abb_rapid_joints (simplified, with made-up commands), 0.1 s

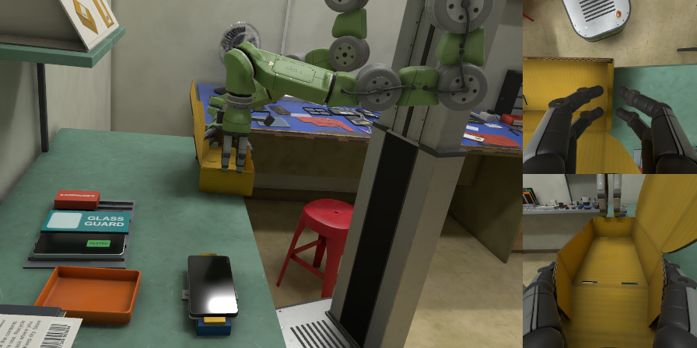R joints 50 -14 66 9 111 -141 14, 378 -247 869, 26 92 -30, 96 -27 0, 126, tips 18 -77 145, 18 76 146, -18 75 145, -18 -76 145. L joints -33 -16 84 31 41 -121 -35, 442 -38 923, 0 0 -100, 34 94 0, 19, tips 19 18 147, 18 -17 146, -18 -17 146, -18 17 147. Torso joints 776. Base. Camera 869 924 1336, -44 -82 -38, -90 42 13
T_ROB_R: MoveAbsJ [50.2,-14.0,65.9,9.3,111.2,-141.1,14.4], v10, fine, tool0;
T_ROB_R: g_MoveTo 126.1;
T_ROB_R: Set_thumb [18.1,-76.8,145.0];
T_ROB_R: Set_index [18.4,75.6,145.6];
T_ROB_R: Set_middle [-18.4,75.0,145.5];
T_ROB_R: Set_ring [-18.4,-76.3,145.0];
T_ROB_L: MoveAbsJ [-33.1,-16.3,83.6,30.5,41.2,-120.7,-35.3], v10, fine, tool0;
T_ROB_L: g_MoveTo 18.7;
T_ROB_L: Set_thumb [18.6,17.6,146.8];
T_ROB_L: Set_index [18.4,-17.1,146.3];
T_ROB_L: Set_middle [-18.4,-17.1,146.5];
T_ROB_L: Set_ring [-18.4,17.3,146.8];
Set_torso [775.6];
Set_base [0.0,0.0,0.0];

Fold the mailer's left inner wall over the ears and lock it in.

T_ROB_R: MoveAbsJ [50.2,-14.0,65.9,9.3,111.2,-141.1,14.3], v10, fine, tool0;
T_ROB_R: Set_thumb [18.1,-76.1,145.3];
T_ROB_R: Set_index [18.4,74.1,146.3];
T_ROB_R: Set_middle [-18.4,75.9,145.5];
T_ROB_R: Set_ring [-18.4,-76.4,144.9];
T_ROB_L: MoveAbsJ [-33.0,-16.3,84.0,30.4,41.5,-121.1,-35.2], v30, fine, tool0;
T_ROB_L: Set_thumb [18.6,17.0,146.0];
T_ROB_L: Set_index [18.4,-16.9,146.3];
T_ROB_L: Set_middle [-18.4,-17.1,146.4];
T_ROB_L: Set_ring [-18.4,17.1,146.1];
Set_base [0.1,-0.1,0.0];
